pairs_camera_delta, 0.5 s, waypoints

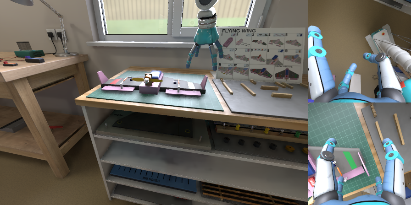R 209 -174 537, 20 73 65, 21 61 -76, 126, tips 0 -73 123, 72 0 123, 0 73 123, -73 0 123. L -392 22 36, 0 89 46, 65 -35 67, 26, tips 0 20 123, 96 0 108, 0 -19 123, -93 0 111. Base. Head -36 28. Camera 232, 0 -89 -46

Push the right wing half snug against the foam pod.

R: position x=+100 y=+50 z=+42 rotation rx=-14.4 ry=+3.9 rz=+5.3 thumb thumb_x=+0 thumb_y=+0 thumb_z=+0 index index_x=+0 index_y=+0 index_z=+0 middle middle_x=+0 middle_y=+0 middle_z=+0 ring ring_x=+0 ring_y=+0 ring_z=+0 | L: position x=+0 y=+0 z=+0 grip=-1 thumb thumb_x=+0 thumb_y=+0 thumb_z=+0 index index_x=+0 index_y=+0 index_z=+0 middle middle_x=+0 middle_y=+0 middle_z=+0 ring ring_x=-3 ring_y=+0 ring_z=-3 | base forward=+0 left=+0 turn_left=+0.0 | head pan=+0.1 tilt=+0.0
